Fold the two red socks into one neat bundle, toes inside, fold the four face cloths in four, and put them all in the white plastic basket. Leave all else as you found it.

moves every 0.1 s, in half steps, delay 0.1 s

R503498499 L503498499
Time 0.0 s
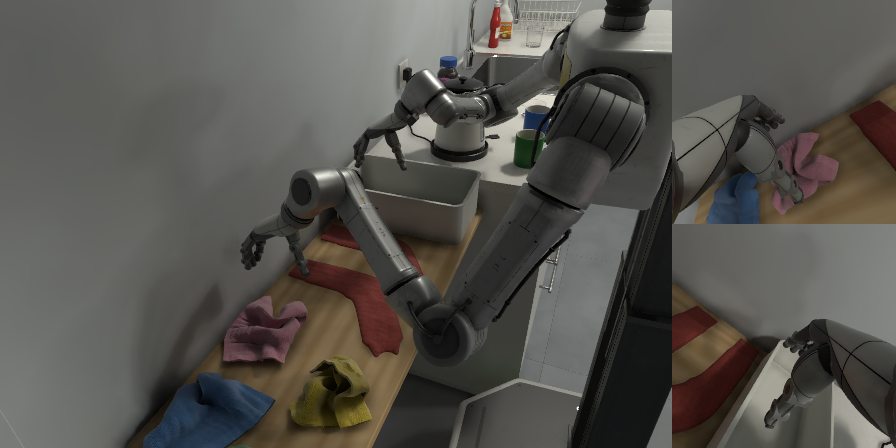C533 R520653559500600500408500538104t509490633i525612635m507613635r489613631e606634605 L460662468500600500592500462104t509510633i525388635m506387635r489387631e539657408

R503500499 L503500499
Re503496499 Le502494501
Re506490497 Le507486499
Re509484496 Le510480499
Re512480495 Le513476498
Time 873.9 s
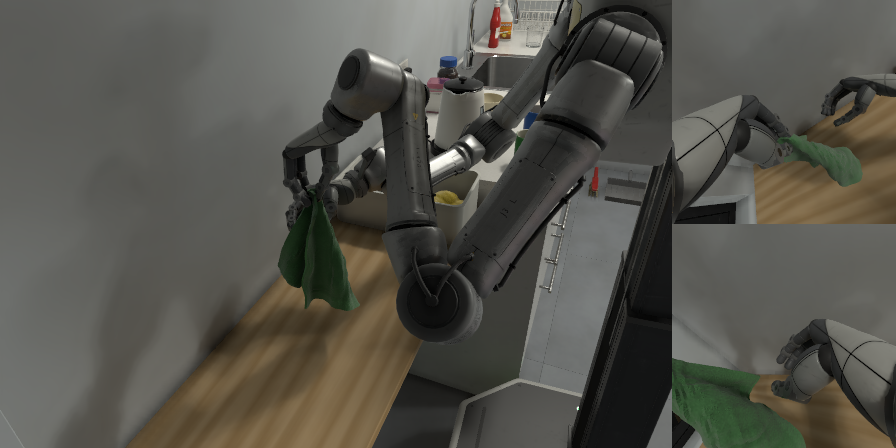C533 R475646476469534411406500533028t515529634i525573636m506572635r489573631e590637557 L484611447499599489592496462000t519450631i524435636m506439635r489444631e529618381

Lt502477488
Lt502477488
Lt502477488
Lt502477488
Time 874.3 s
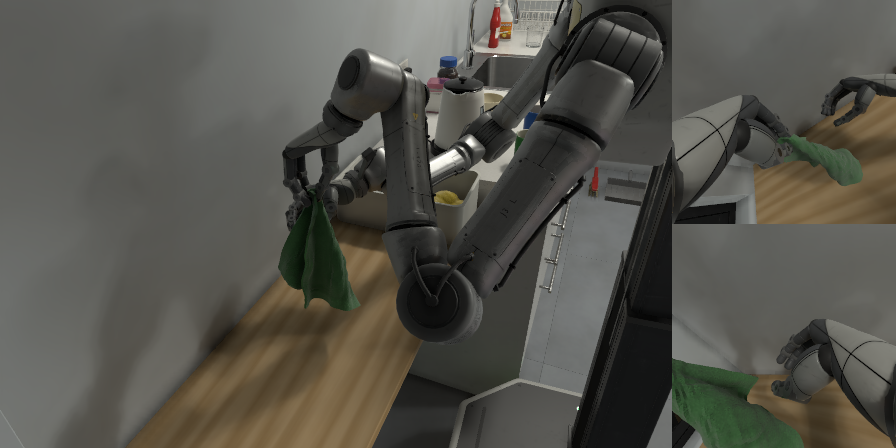C533 R475646476469534411406500533028t515529634i525573636m506572635r489573631e590637557 L484611447499599489592496462000t519450631i524435636m506439635r489444631e529618381

Lt502477488
Lt502477488
Lt502477488
Lt502477488
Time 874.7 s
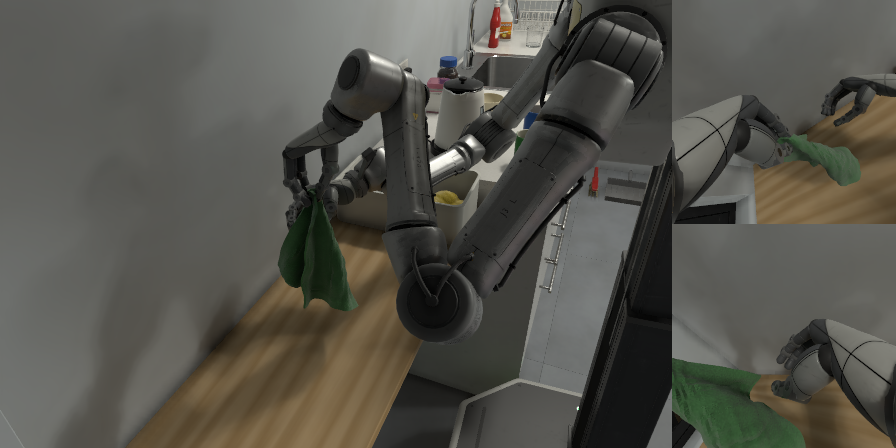C533 R475646476469534411406500533028t515529634i525573636m506572635r489573631e590637557 L484611447499599489592496462000t519450631i524435636m506439635r489444631e529618381

Lt502477488
Lt502477488
Lt502477488
Lt502477488
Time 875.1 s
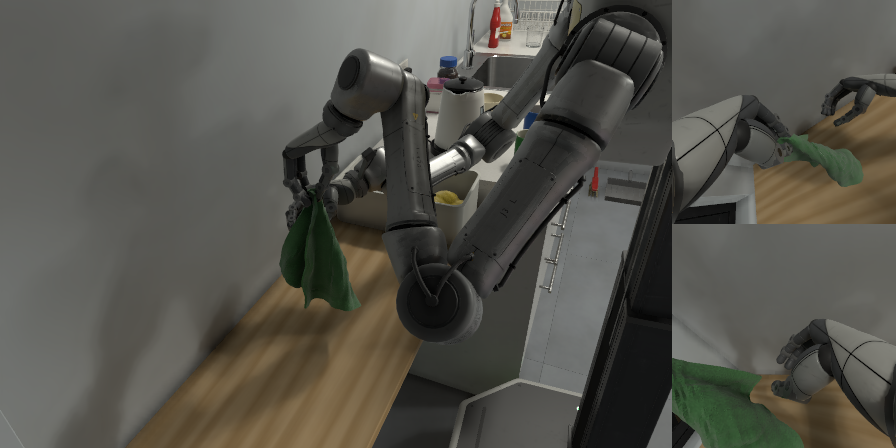C533 R475646476469534411406500533028t515529634i525573636m506572635r489573631e590637557 L484611447499599489592496462000t519450631i524435636m506439635r489444631e529618381

Lt502477488
Lt502477488
Lt502477488
Lt502477488
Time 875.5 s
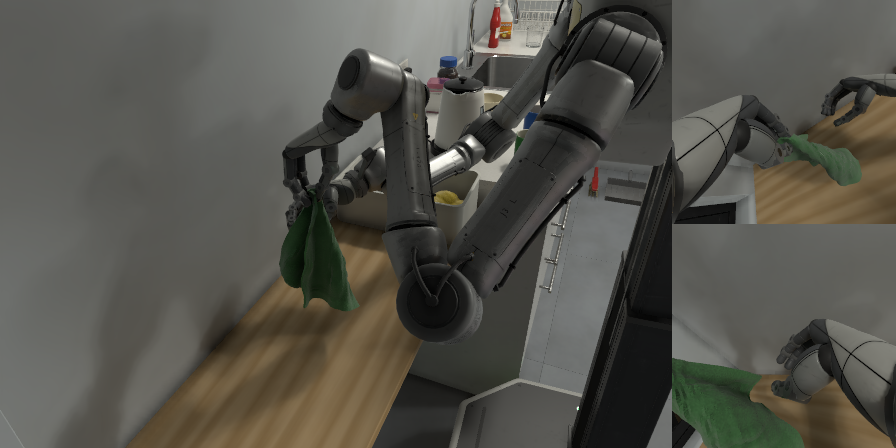C533 R475646476469534411406500533028t515529634i525573636m506572635r489573631e590637557 L484611447499599489592496462000t519450631i524435636m506439635r489444631e529618381

Lt502477488
Lt502477488
Lt502477488
Lt502477488
